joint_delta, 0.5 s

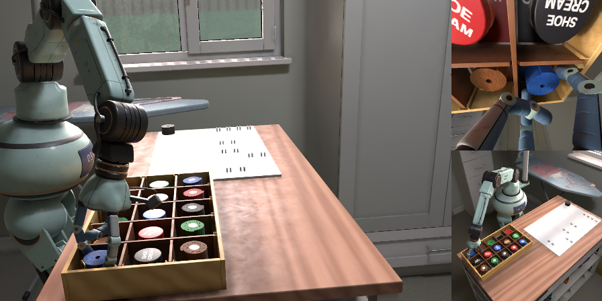R joints 60 60 71 -19 49 71, 231 -579 55, -28 -15 -95, -43 -87 26, 49, tips 0 28 103, 52 30 147, -8 4 147. Torso joints 314. Base. Camera 441 -1333 475, 6 95 -30, 100 -8 -4

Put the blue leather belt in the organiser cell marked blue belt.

R498519494491487512498t500500499i499500500m501500500
